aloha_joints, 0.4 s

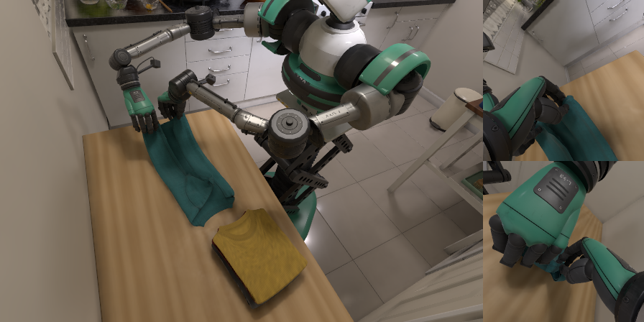R joints 77 51 -76 71 119 -75 -80, 539 -231 881, -1 7 -100, -3 100 7, 0, tips 14 47 121, 25 55 126, 4 58 126, -13 51 122, -27 53 109. L joints 80 -6 -85 67 82 -57 -18, 435 -242 882, 0 4 -100, -4 100 4, 0, tips 16 -44 121, 18 -61 125, 4 -56 124, -12 -53 122, -28 -55 109. Torso joints 249. Base. Camera 687 429 1485, -43 -49 -76, -83 55 11
[1.404, -0.107, -1.477, 1.175, 1.433, -0.987, -0.315, 0.00, 0.016, -0.044, 0.121, 0.018, -0.061, 0.125, 0.004, -0.056, 0.124, -0.012, -0.053, 0.122, -0.028, -0.055, 0.109, 1.344, 0.887, -1.322, 1.243, 2.078, -1.304, -1.389, 0.00, 0.014, 0.047, 0.121, 0.025, 0.055, 0.126, 0.004, 0.058, 0.126, -0.013, 0.051, 0.122, -0.027, 0.053, 0.109, 0.249, 0.000, 0.000, 0.000]

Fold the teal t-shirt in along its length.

[1.481, -0.038, -1.490, 1.271, 1.493, -1.024, -0.272, 0.00, 0.019, -0.067, 0.109, 0.019, -0.040, 0.117, 0.004, -0.050, 0.121, -0.012, -0.053, 0.121, -0.028, -0.055, 0.109, 1.403, 0.885, -1.347, 1.293, 2.101, -1.298, -1.323, 0.00, 0.019, 0.070, 0.109, 0.020, 0.037, 0.118, 0.005, 0.048, 0.121, -0.013, 0.050, 0.122, -0.027, 0.052, 0.109, 0.250, 0.000, 0.000, 0.000]
